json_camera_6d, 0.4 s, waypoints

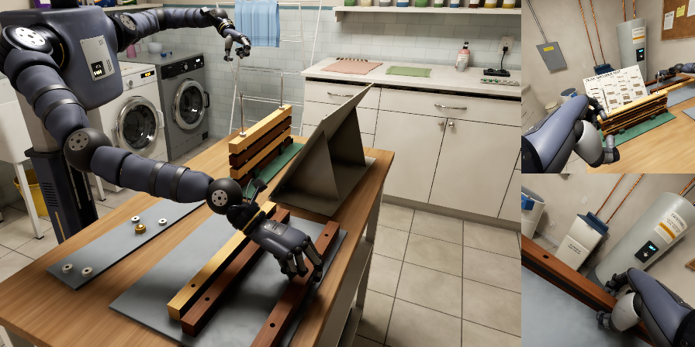R 83 203 735, 31 91 29, 83 -11 -55, 34, tips 15 22 124, 24 71 125, 6 72 125, -10 40 66, -21 39 59. L -87 -406 1327, -3 100 -7, -84 2 54, 18, tips 16 -23 106, 17 -71 108, 7 -43 74, -10 -40 66, -21 -40 59. Base. Camera 550, -1 -89 -46
{"right": {"position": [0.083, 0.203, 0.735], "rotation": [0.465, -0.409, 0.785, 0.828, -0.113, -0.550], "gripper": 0.034, "thumb": [0.015, 0.022, 0.124], "index": [0.024, 0.071, 0.125], "middle": [0.006, 0.072, 0.125], "ring": [-0.010, 0.040, 0.066], "little": [-0.021, 0.039, 0.059]}, "left": {"position": [-0.087, -0.406, 1.327], "rotation": [-0.545, -0.074, -0.835, -0.838, 0.017, 0.545], "gripper": 0.018, "thumb": [0.016, -0.023, 0.106], "index": [0.017, -0.071, 0.108], "middle": [0.007, -0.043, 0.074], "ring": [-0.010, -0.040, 0.066], "little": [-0.021, -0.040, 0.059]}, "base": [0.000, 0.000, 0.000]}

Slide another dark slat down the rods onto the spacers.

{"right": {"position": [0.083, 0.203, 0.734], "rotation": [0.466, -0.409, 0.785, 0.827, -0.113, -0.550], "gripper": 0.012, "thumb": [0.016, 0.041, 0.121], "index": [0.023, 0.060, 0.124], "middle": [0.006, 0.063, 0.123], "ring": [-0.010, 0.040, 0.065], "little": [-0.022, 0.040, 0.059]}, "left": {"position": [-0.087, -0.406, 1.327], "rotation": [-0.545, -0.074, -0.835, -0.838, 0.017, 0.545], "gripper": 0.019, "thumb": [0.017, -0.023, 0.106], "index": [0.017, -0.071, 0.107], "middle": [0.007, -0.043, 0.073], "ring": [-0.010, -0.040, 0.066], "little": [-0.021, -0.040, 0.059]}, "base": [0.000, 0.000, 0.000]}
